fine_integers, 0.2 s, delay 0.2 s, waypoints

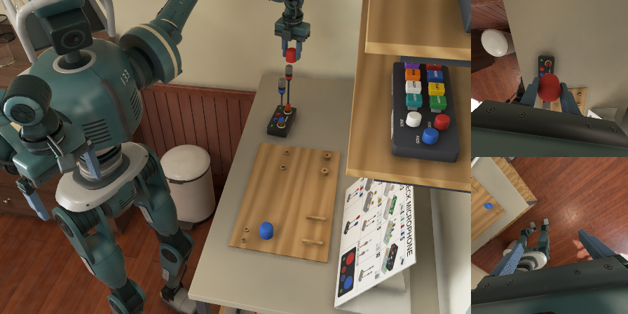R 321 -265 534, 0 0 -100, 0 -100 0, 110. L 208 701 274, 0 0 -100, 100 10 0, 39. Base. Camera 931 -518 1152, -46 55 -69, 80 59 -6
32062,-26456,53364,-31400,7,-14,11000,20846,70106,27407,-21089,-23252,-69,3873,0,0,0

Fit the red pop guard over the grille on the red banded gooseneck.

32103,-26442,53292,-31409,4,-10,11000,20437,70440,26779,-21067,-23216,-80,2884,6,2,-3
